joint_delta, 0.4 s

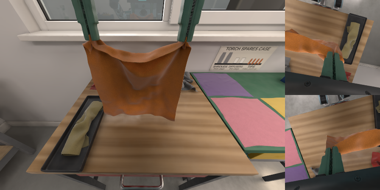R joints 165 17 -89 72 131 -115 65, 475 -87 1106, -14 1 -99, 2 100 1, 3. L joints 167 18 -92 71 131 -115 61, 482 105 1107, -14 1 -99, 1 100 1, 2. Torso joints 243. Base. Head 0 42. Camera 247 0 1149, 74 0 -67, 0 -100 0

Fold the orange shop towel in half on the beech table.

R505520509547514509531503 L505522508547514509530498
